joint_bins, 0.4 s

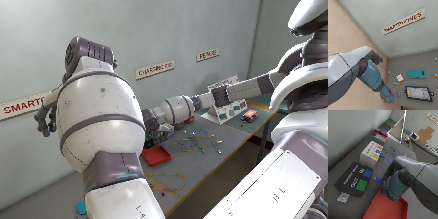R joints 65 30 -75 80 47 -113 159, 676 -225 41, 6 2 -100, -36 -93 -4, 0, tips 24 51 133, 28 68 135, 9 56 78. L joints 68 70 -36 117 63 -91 45, 621 414 488, 0 0 -100, -99 -17 0, 119, tips 22 14 152, 30 -130 154, 6 -130 154. Torso joints 557. Base. Camera 137 771 825, 41 -80 -44, -89 -46 0

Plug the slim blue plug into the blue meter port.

128 127 129 125 128 128 128 1 128 128 128 128 128 128 128 128 128 128 128 128 128 128 128 128 255 128 128 128 128 128 128 128 128 128 128 128 128 128
